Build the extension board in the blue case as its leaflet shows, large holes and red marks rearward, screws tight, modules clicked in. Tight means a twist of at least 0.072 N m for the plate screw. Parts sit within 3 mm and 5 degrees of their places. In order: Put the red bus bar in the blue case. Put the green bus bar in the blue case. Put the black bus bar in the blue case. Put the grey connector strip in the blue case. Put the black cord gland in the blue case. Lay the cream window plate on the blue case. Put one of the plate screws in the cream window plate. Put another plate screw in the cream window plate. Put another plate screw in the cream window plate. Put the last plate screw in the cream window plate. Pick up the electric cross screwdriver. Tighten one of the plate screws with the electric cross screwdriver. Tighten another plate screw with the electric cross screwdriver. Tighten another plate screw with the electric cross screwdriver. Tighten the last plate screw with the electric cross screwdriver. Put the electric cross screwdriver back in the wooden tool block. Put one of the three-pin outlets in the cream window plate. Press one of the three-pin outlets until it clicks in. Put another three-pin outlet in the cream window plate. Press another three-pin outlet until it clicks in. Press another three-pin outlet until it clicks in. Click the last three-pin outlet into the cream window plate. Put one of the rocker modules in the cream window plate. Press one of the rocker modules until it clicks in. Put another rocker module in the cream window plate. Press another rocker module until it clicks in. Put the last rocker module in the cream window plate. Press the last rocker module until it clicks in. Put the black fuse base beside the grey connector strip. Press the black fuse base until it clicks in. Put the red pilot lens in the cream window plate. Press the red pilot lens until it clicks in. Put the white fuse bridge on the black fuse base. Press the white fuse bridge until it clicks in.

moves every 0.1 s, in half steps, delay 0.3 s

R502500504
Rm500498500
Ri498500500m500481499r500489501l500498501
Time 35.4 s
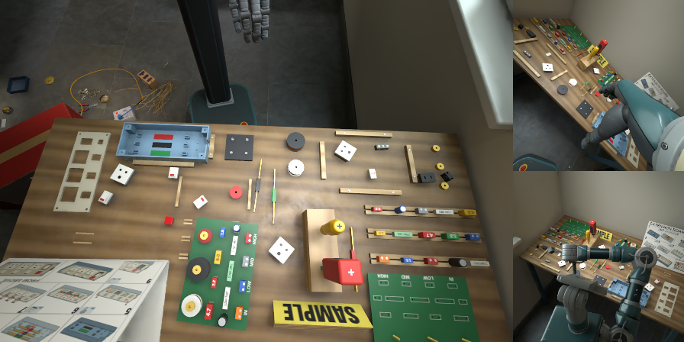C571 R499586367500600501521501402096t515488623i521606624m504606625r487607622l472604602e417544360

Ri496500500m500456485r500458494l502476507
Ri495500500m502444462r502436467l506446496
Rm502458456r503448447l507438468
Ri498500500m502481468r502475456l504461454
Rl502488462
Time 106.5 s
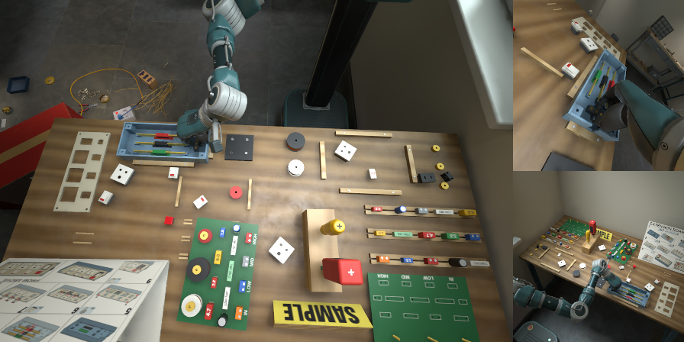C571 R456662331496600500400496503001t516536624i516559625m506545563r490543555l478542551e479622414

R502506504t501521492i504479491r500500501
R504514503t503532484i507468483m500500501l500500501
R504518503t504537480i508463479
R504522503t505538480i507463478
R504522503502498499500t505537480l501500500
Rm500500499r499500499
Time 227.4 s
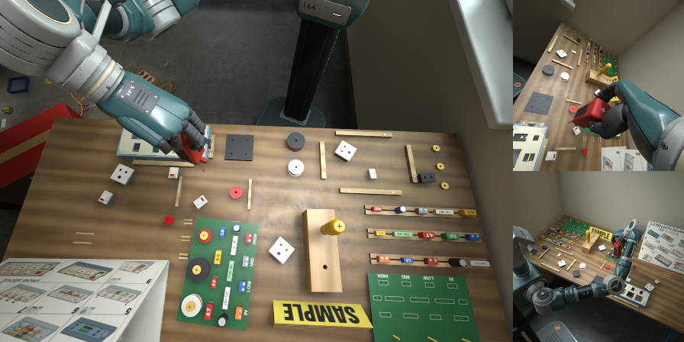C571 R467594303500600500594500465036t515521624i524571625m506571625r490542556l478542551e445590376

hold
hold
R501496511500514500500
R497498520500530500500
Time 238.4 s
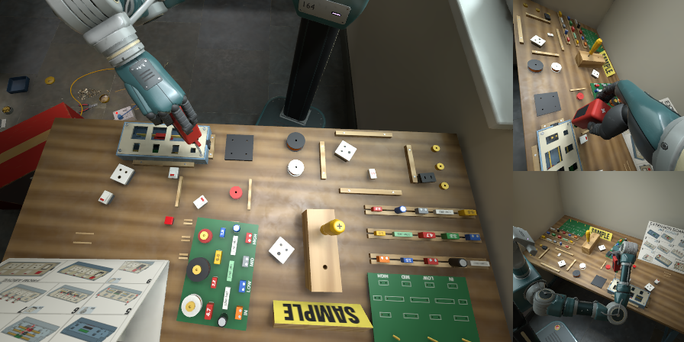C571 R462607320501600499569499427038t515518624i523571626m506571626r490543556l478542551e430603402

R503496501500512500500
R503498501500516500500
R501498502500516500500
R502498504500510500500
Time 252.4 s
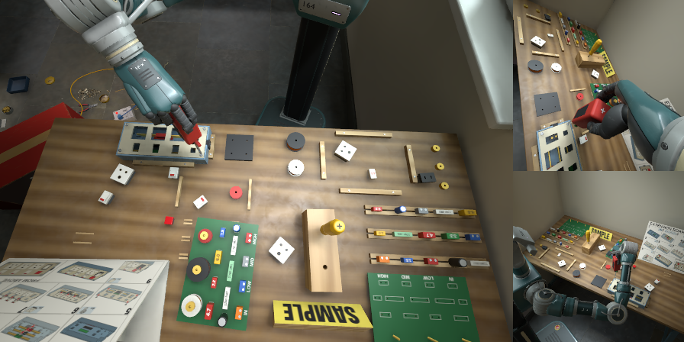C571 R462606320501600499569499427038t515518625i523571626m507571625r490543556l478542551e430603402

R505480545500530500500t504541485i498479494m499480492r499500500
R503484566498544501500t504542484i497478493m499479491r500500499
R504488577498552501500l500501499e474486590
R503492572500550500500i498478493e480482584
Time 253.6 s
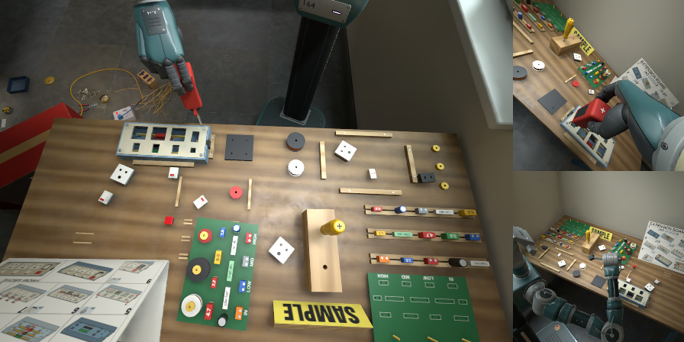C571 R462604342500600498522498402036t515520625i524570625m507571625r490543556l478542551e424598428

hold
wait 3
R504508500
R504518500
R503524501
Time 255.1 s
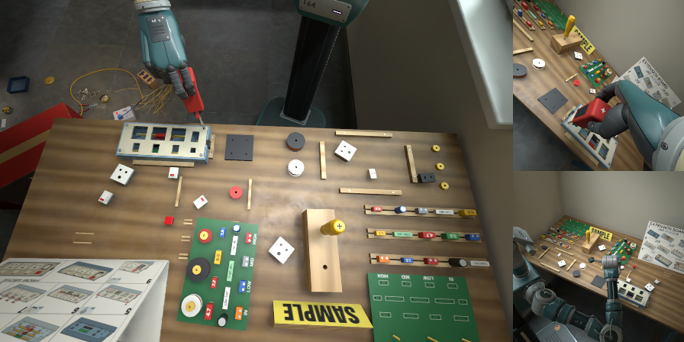C571 R462608342500600498522498402036t515520624i524570625m507571625r490543556l478542551e424599430

hold
R504512500
R504514500
hold
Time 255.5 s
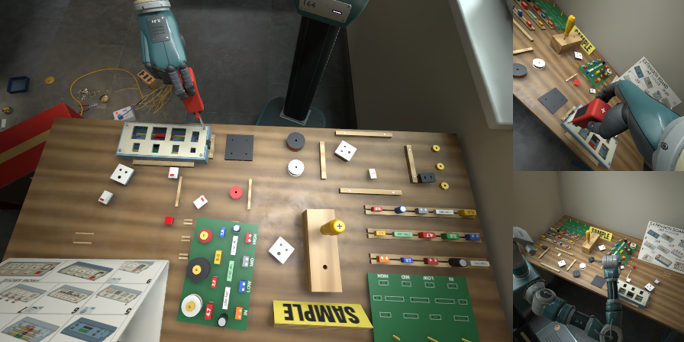C571 R462608342500600498522498402036t515520624i524570625m507571625r490543556l478542551e424599430

hold
R503514501
hold
hold
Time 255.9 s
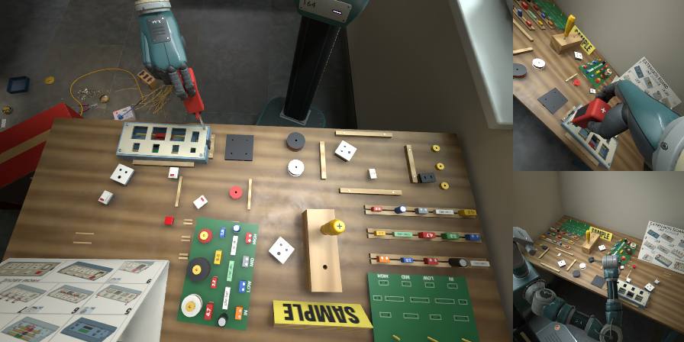C571 R462608342500600498522498402036t515520624i524570625m507571625r490543556l478542551e424600430

hold
R504514503
hold
hold
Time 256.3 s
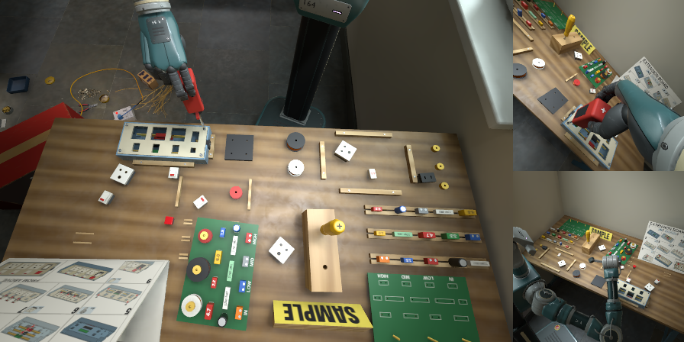C571 R462608342500600498522498402036t515520624i524570625m507571625r490543556l478542551e424600430

hold
Rt506541484m498480492
hold
R503514501
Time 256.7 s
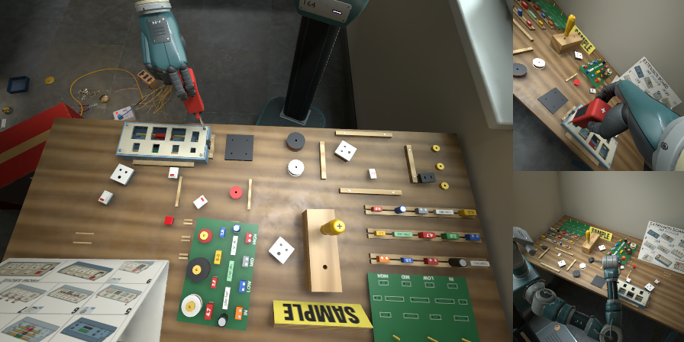C571 R462608342500600498522498402035t515520624i524570625m507571625r490543556l478542551e424600430

hold
hold
hold
hold
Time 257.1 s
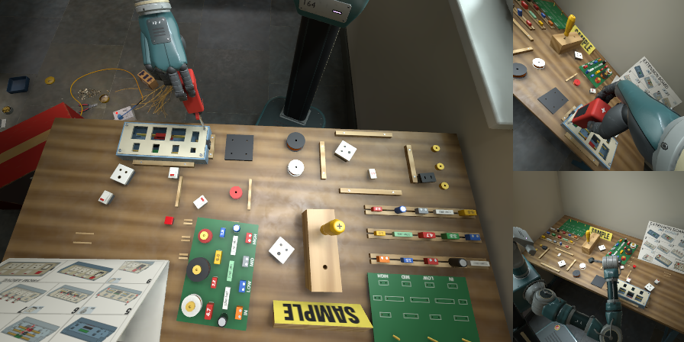C571 R462609342500600498522498403035t516520624i524571625m505570625r490543556l478542551e424600430

hold
hold
R503512501
R500512500t519542485i497484495m499478492
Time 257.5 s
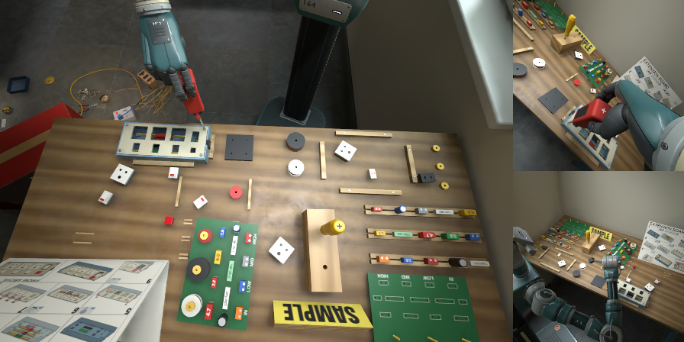C571 R463609342500600498523498403035t509520624i524569625m506572625r490543556l478542551e424600430

Rt524543484m498477491
hold
R500512500t526543483
hold
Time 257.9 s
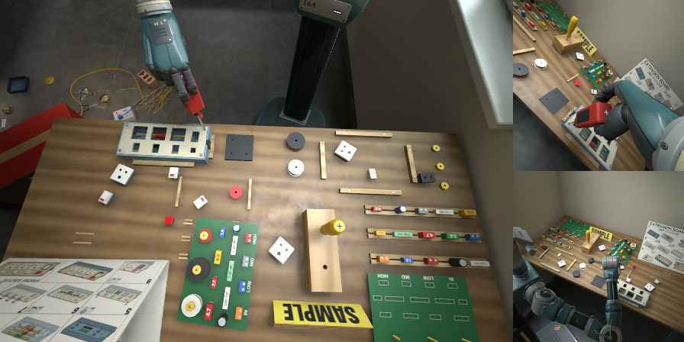C571 R463609342500600497524497403034t501520623i524566624m507572625r490543556l478542551e424600430

Rt528544483
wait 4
Ri497484494
hold
hold
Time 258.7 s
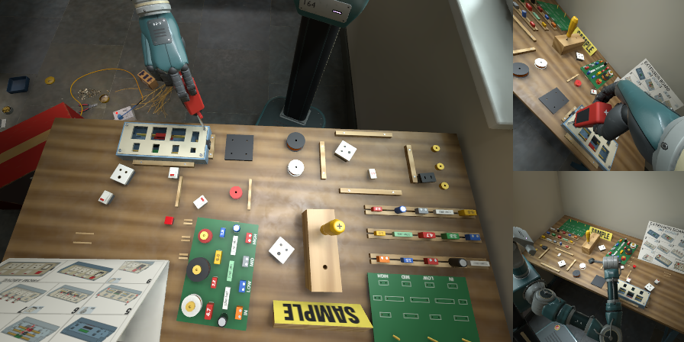C571 R463609342500600497525497403034t503520623i524566624m507572625r490543556l478542551e424600430

R501506502503492501500t527538487i497487496m498481493r500501499
R501502502503476501500t525530492i497491498m498485496
R500500500503468501500t521525494i498493498m498487496
R503500501502468499500t517522496i499494499m499489498
R503500501500470500500t514519497i499494499m499491498
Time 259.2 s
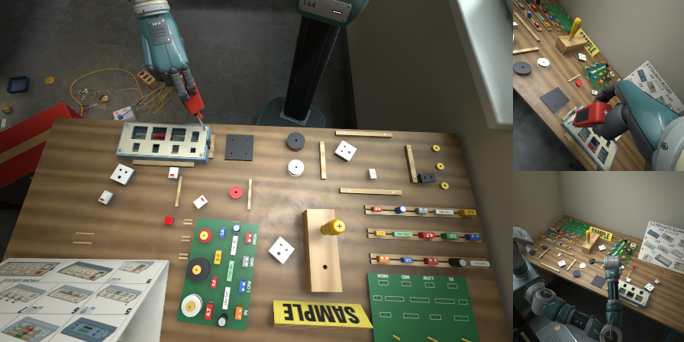C571 R462609342500600498534498406036t507519624i523567625m506572625r490543556l478542551e424600430

R504498500500472500500t511517497i499494499m500492498
R504496500501478502500t508516497
R505494502501486502500t506515497m500494498
R504494503500494500500t504514498
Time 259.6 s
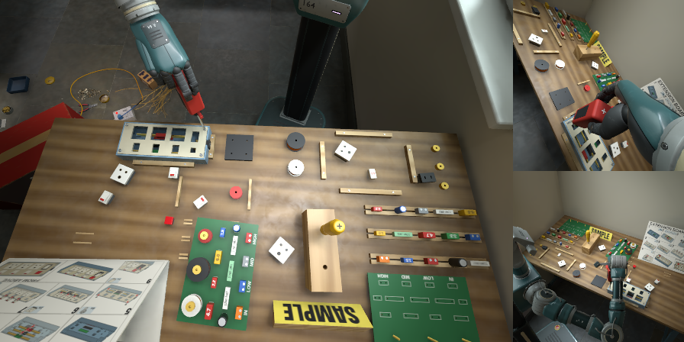C571 R462608341501600498558498418037t516519625i523571625m505571625r490544556l478542551e424602427

R504492503i500493499
R503490501500504500500t502513498
R503488501500506500500m500495499
hold
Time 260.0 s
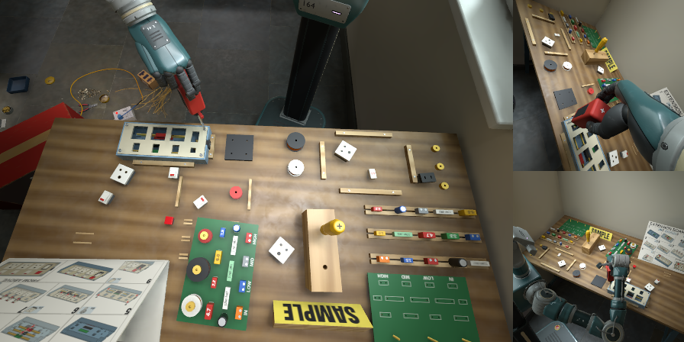C571 R462608342501600499562498421037t518519625i523571626m505571625r490544556l478542551e424602425

hold
R504496503501502502500t502512498
Ri499493498
Rt501512498
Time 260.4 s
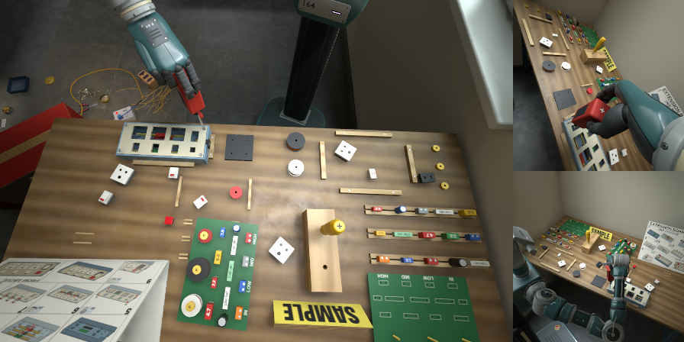C571 R462607341501600499560498420038t517519625i524571626m506571626r490544556l478542551e424601425

hold
R503494501
hold
hold
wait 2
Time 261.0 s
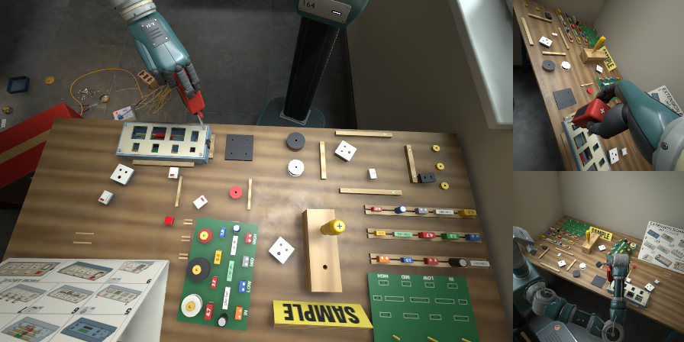C571 R462607341501600499559499420038t517518625i523571625m506571626r490544556l478542551e424601425

R503496501500494500500t500512498i499494499
R503496501500490500500
hold
R503496501500502500500
R504496503500510500500
R504496503500514500500
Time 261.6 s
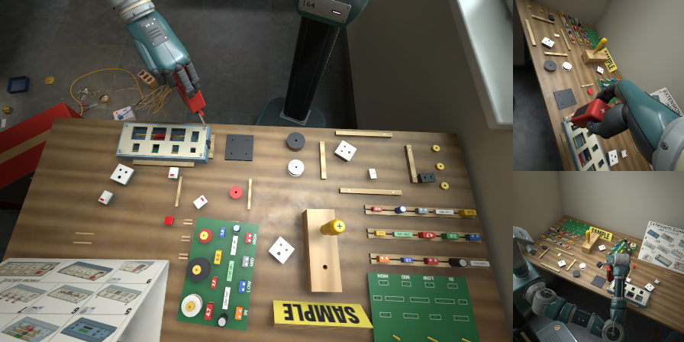C571 R462607341501600499563499422038t517519625i523571626m505571626r490544556l478542551e424602424

R504498503500512500500
R503498501500508500500t499512498m501495498
R503498501500500500500
R503498501498490501500
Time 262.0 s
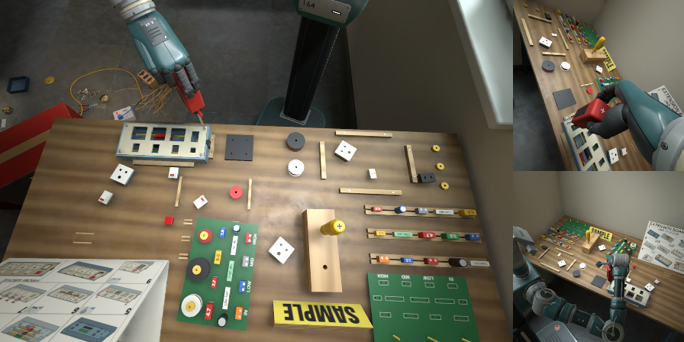C571 R462607342501600499557498418038t517519625i523571626m505571626r490544556l478542551e424601426

hold
R503496501
hold
hold
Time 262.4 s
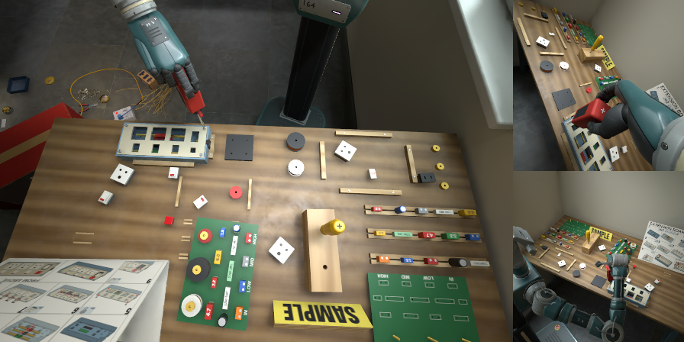C571 R462607342501600498559498419038t515519625i523571626m506571626r490544556l478542551e424601426

hold
hold
R498484501500502500500t500522495i499489498m499490497r500499501l500499501
R487474502500506500500t501535489i498482495m499483494
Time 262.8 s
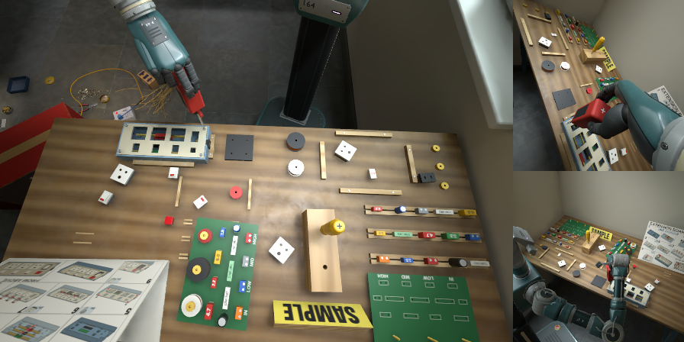C571 R462607342501600498559498419038t515519625i523571626m506571625r490544556l478542551e424601426

R466476504500514500500t503542483i498478493m499479491
R440486506500524500500
R410490508500536500500t505542483i498478493m499478491r500501499l501501500
R390490509500544500500t505542484
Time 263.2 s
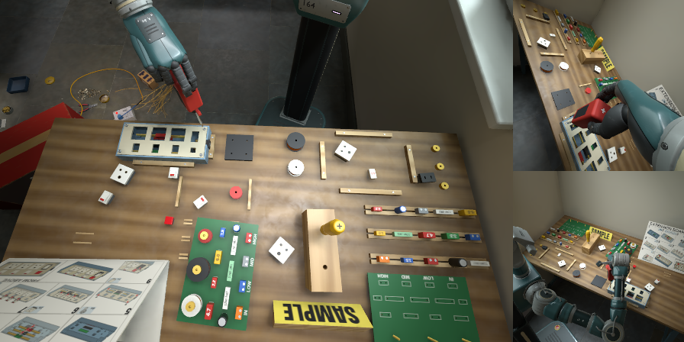C571 R460604342501600498557498418036t514520625i523570626m506571625r490543557l478541551e424600426

R379492510501548502500
R377494509501550502500
R378496507500552500500
R380496508498550501500e499488521
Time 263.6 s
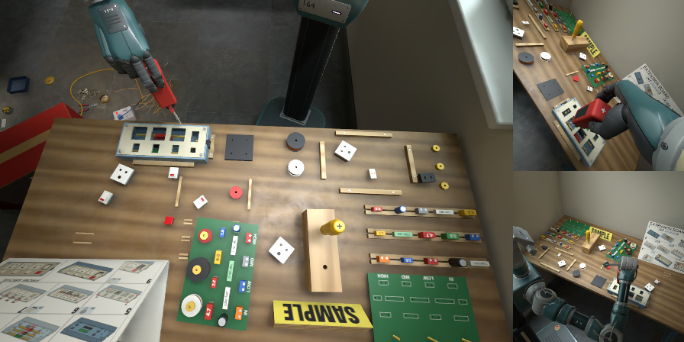C571 R440602343501600498533498406036t514520624i523570626m505571625r490543556l478542551e423597435

R398496507499542503500e499490512
R419496508501534502500e499492503
R450504503500522500500
R474514502498512501500
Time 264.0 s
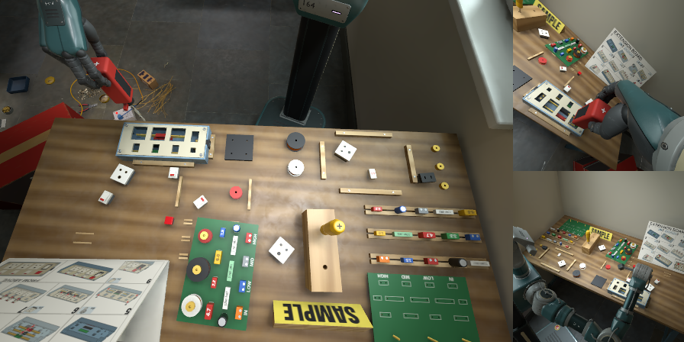C571 R414602344500600498497498400036t514520624i523570626m505571625r490543556l479542551e423595439

R492512502499506503500
hold
hold
hold
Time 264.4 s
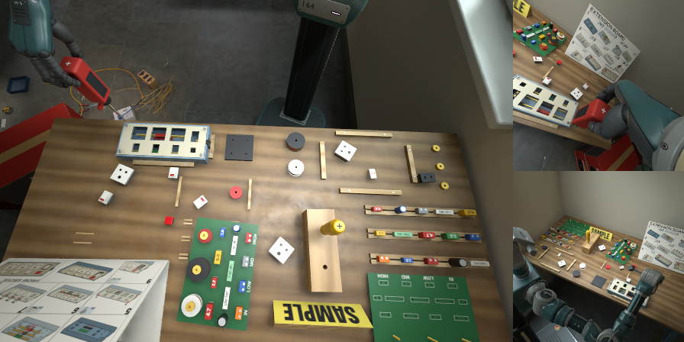C571 R403604345500600498483498401036t514520624i523570626m505571625r490543556l479542551e423595440

hold
R504494500
hold
hold
hold
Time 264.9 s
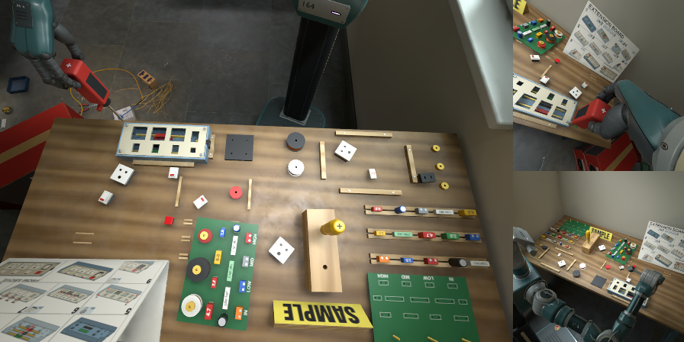C571 R403605345500600498483498402036t514520624i523570626m505571625r490543556l479542551e423595440

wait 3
R504506495
R506516490
R504522491
R503520496
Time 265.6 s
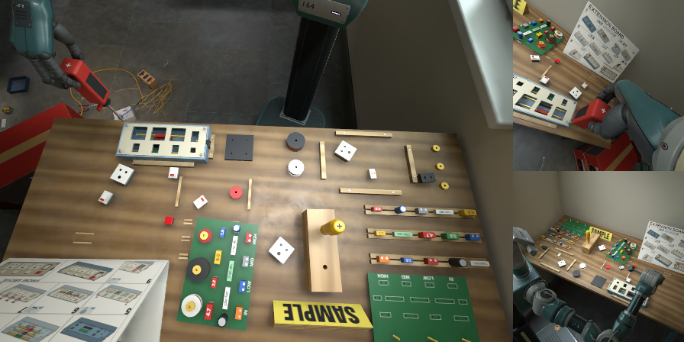C571 R404605345500600498483498402036t514520624i523570626m505571625r490543556l479542551e423595440

R503516501
R503516501
hold
hold
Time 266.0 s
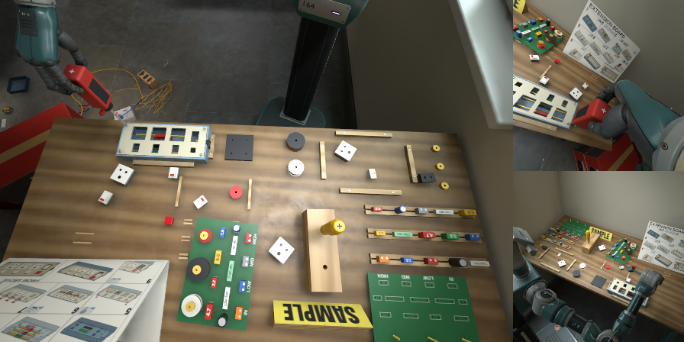C571 R404607343499600497483497402036t514520624i523570625m505571625r490543556l479542551e423596440

hold
R503506501
R503498501
R503488501
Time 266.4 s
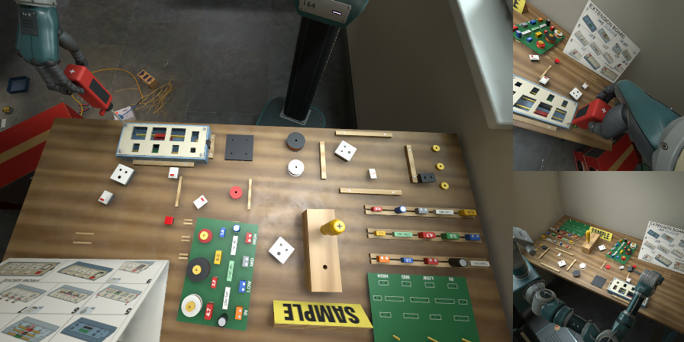C571 R404607343499600497483497402035t514520624i523570625m505571625r490543556l479542551e423596440

R503482501
R505480502
hold
hold
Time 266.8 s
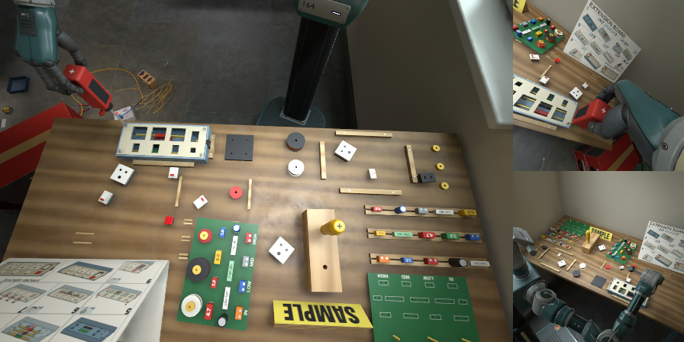C571 R404606343500600498483498402036t514520624i523570626m505571625r490543556l479542551e423596438

hold
hold
hold
Rt506542484
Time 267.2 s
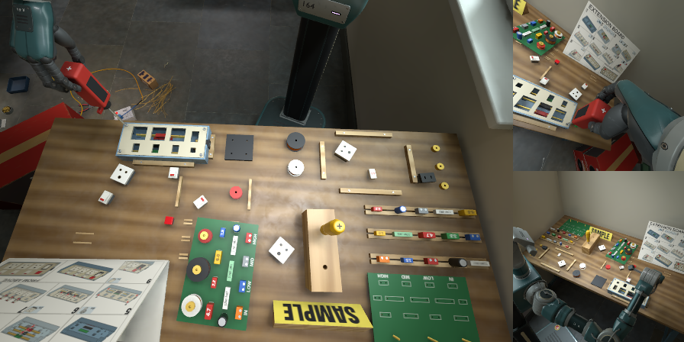C571 R404605343500600498483498402036t514520624i523570626m505571625r490543556l479542551e423595438

hold
hold
R503506501
R504516503
R504520503
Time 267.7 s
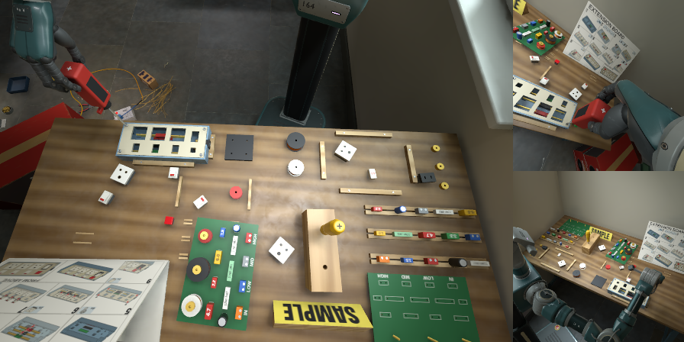C571 R404605343500600498483498402036t515520625i523570626m505570625r490543556l479542551e423595438

R504516503
R502516499
hold
hold
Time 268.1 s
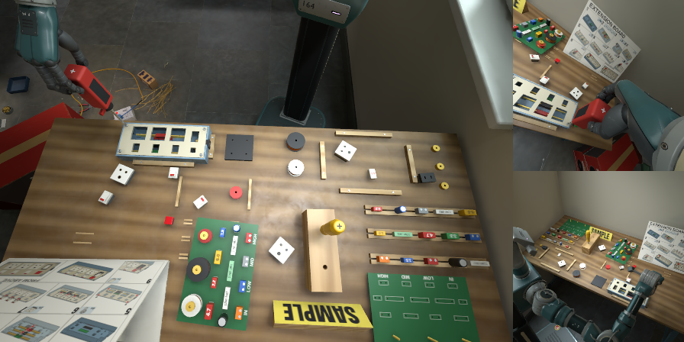C571 R404607344499600497483497402036t515520624i523570625m505570625r490543556l479542551e423596440

hold
R503516501
hold
hold
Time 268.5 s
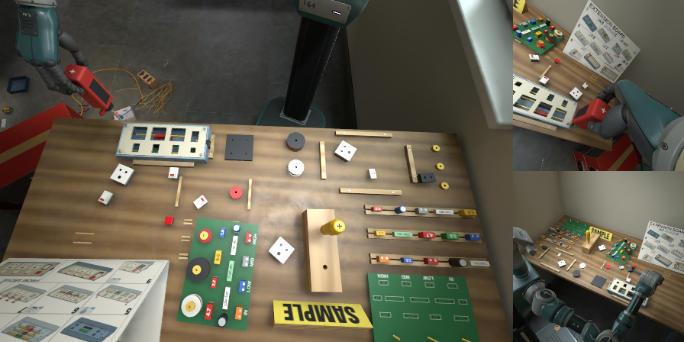C571 R404607343499600497483497402035t515520624i523570625m505570625r490543556l479542551e423596440

hold
R502506499
R503496501
R503488501t503542484m500480492
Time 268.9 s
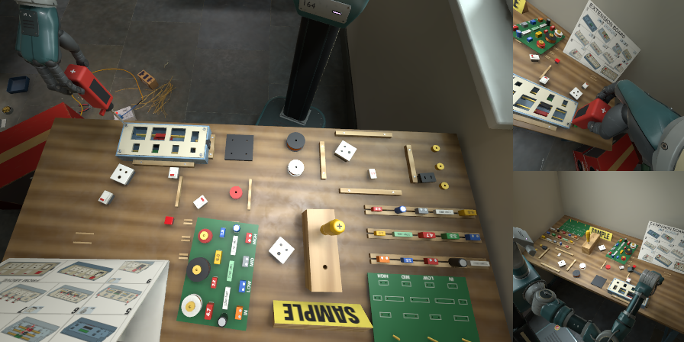C571 R404607343499600497483497402036t515520624i523570625m505570625r490543556l479542551e423596440

R504482500
R505480502
hold
hold
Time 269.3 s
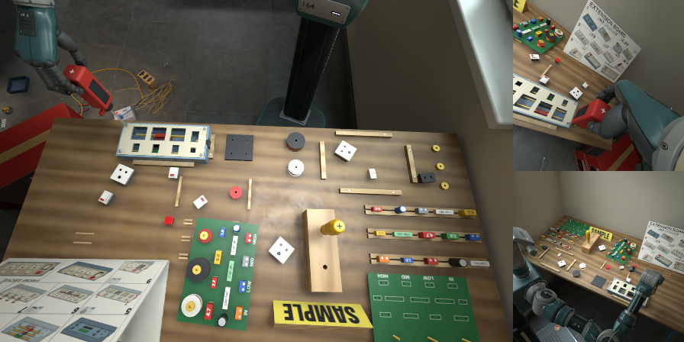C571 R404606343500600498483498402036t515520624i523570626m505570625r490543556l479542551e423596439

hold
hold
hold
hold
R503506501
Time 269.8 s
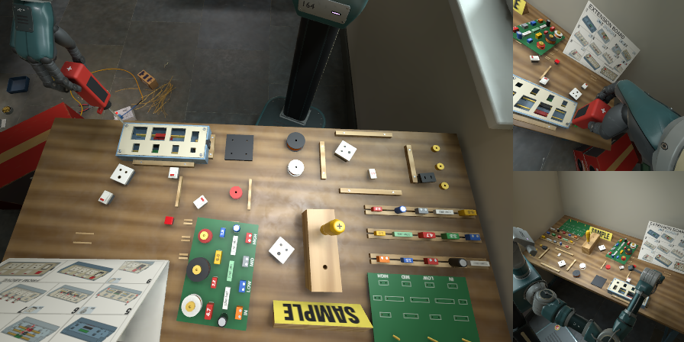C571 R404605343500600498483498402036t514520624i523570626m505570625r490543556l479542551e423596438

R503514501
R503518501
R504516503
R503514501
hold
R500514500
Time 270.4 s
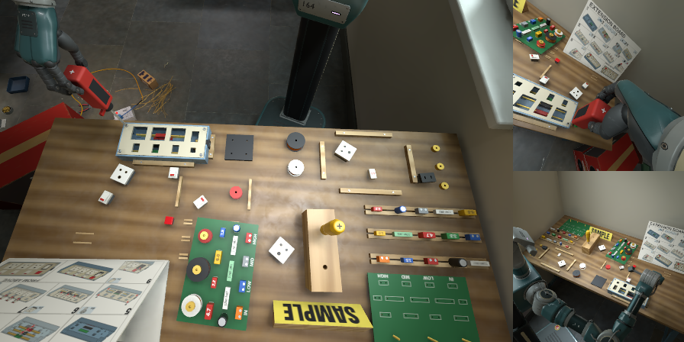C571 R404607344499600497483497402036t514520624i523570625m505571625r490543556l479542551e423596440

hold
R503514501
hold
hold
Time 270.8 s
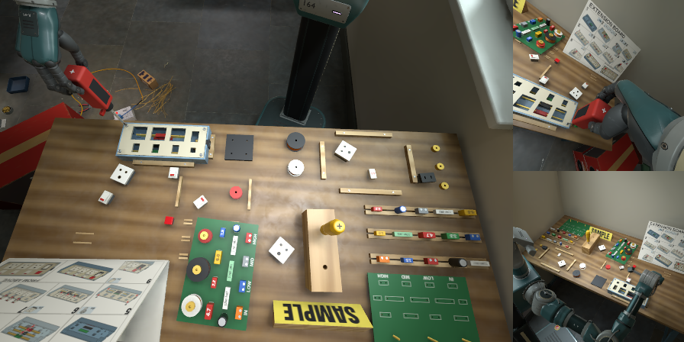C571 R404608344499600497483497402036t514520624i523570625m505571625r490543556l479542551e423596440

hold
hold
hold
hold
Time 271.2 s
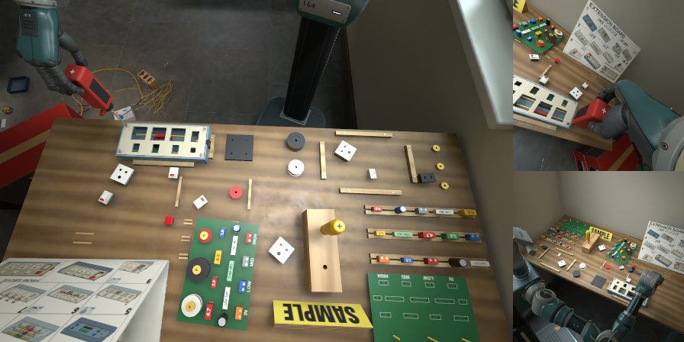C571 R404608344499600497483497402036t514520624i523570625m505571625r490543556l479542551e423596440

hold
hold
hold
hold
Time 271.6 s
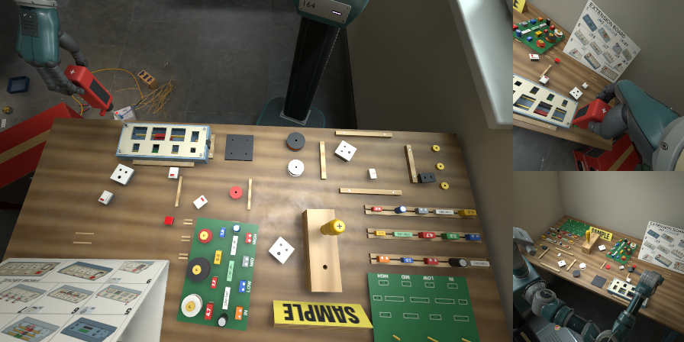C571 R404608343499600497483497402036t514520624i523570625m505571625r490543556l479542551e423596440

hold
hold
hold
hold
